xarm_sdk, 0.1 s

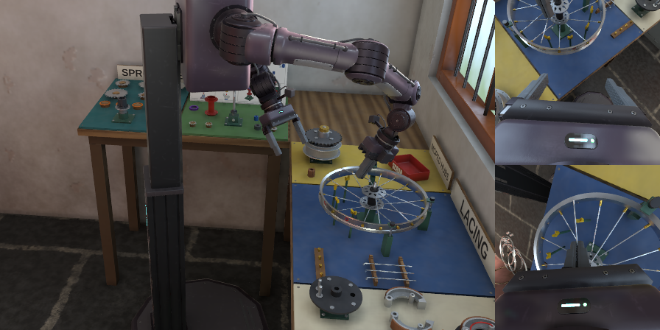R 468 -173 131, -40 12 -91, 90 25 -36, 1. L 283 -47 176, 34 -56 -76, -86 -52 0, 110. Base. Camera -196 -1453 952, 21 84 -50, 98 -22 4
right.set_servo_cartesian([468.4, -172.6, 130.8, -158.6, -12.2, 100.9])
right.set_gripper_position(10)
left.set_servo_cartesian([283.3, -46.6, 175.6, -179.8, -40.8, -59.0])
left.set_gripper_position(850)
base.move(0.0, 0.0, 0.0)

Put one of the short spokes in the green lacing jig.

right.set_servo_cartesian([468.5, -173.3, 125.3, -158.7, -12.5, 101.1])
right.set_gripper_position(2)
left.set_servo_cartesian([283.2, -47.8, 176.3, -179.7, -40.8, -59.1])
base.move(0.1, 0.0, 0.0)
